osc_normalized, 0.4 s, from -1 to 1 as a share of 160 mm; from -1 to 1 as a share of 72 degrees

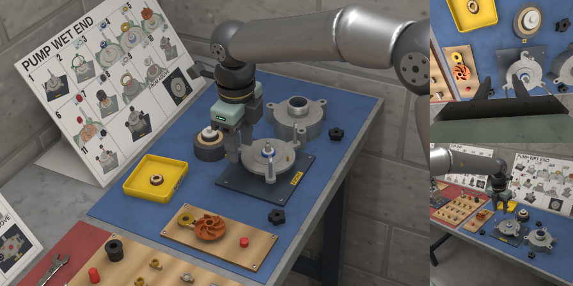R 530 -177 971, 0 0 -100, -1 -100 0, 46. Camera 71 607 1714, 43 -65 -62, -87 -49 -8

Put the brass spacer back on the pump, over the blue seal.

[0.179, 0.498, -0.081, 0.000, 0.000, 0.000, 0.16]
